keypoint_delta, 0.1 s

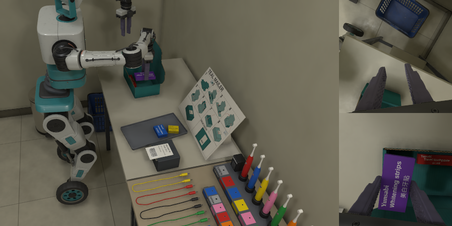R -45 1060 1552, 0 100 0, -28 0 96, 57. L -191 986 1902, 0 100 0, 61 0 79, 39. Base. Camera 1997, 6 65 76, 100 -9 0

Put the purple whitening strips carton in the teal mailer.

R500512524506500507497499495 L500500500500500499500500499 B500500500
